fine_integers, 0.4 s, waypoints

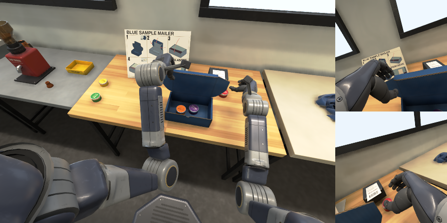R 712 -212 957, 70 47 -54, 64 -75 18, 40, tips 15 19 124, 21 74 125, 4 74 125, -12 75 121, -27 77 109. L 615 104 1059, 48 -24 -85, -87 -28 -41, 40, tips 14 -19 124, 23 -74 126, 3 -74 126, -13 -74 121, -28 -76 109. Base. Camera 108 15 1430, 60 13 -79, 21 -98 0
71219,-21175,95700,-24042,-10200,-14006,4015,1505,1913,12437,2093,7426,12525,407,7430,12521,-1239,7518,12144,-2735,7726,10913,61493,10409,105854,-22838,18092,-8224,4036,1382,-1880,12363,2262,-7389,12613,333,-7443,12555,-1255,-7381,12145,-2819,-7612,10928,0,0,0

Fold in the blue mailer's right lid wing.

71234,-21172,95699,-24044,-10196,-14008,4020,1520,1900,12437,2090,7430,12523,408,7449,12497,-1244,7530,12140,-2729,7711,10914,61452,19456,103791,-24928,15602,-11358,3971,1487,-1907,12420,2080,-7424,12574,337,-7444,12611,-1233,-7370,12173,-2803,-7659,10931,3,-11,2
